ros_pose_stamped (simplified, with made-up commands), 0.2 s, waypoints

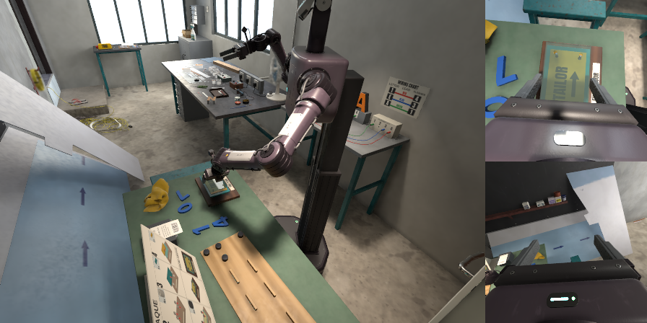R 451 -312 588, 93 23 -29, 23 -97 -2, 110. L 484 92 79, 26 -51 -82, -89 -45 0, 95. Base. Camera 334 1091 878, 0 -82 -57, -100 -2 2
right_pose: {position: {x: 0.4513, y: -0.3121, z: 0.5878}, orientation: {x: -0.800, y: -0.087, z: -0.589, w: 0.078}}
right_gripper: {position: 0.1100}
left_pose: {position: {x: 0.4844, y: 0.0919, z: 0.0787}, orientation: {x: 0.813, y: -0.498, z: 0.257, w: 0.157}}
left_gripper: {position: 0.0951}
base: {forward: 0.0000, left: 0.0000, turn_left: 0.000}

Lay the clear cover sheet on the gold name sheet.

right_pose: {position: {x: 0.4511, y: -0.3121, z: 0.5879}, orientation: {x: -0.800, y: -0.087, z: -0.588, w: 0.077}}
left_pose: {position: {x: 0.4843, y: 0.0917, z: 0.0775}, orientation: {x: 0.813, y: -0.499, z: 0.258, w: 0.155}}
left_gripper: {position: 0.0850}
base: {forward: 0.0000, left: -0.0001, turn_left: 0.000}
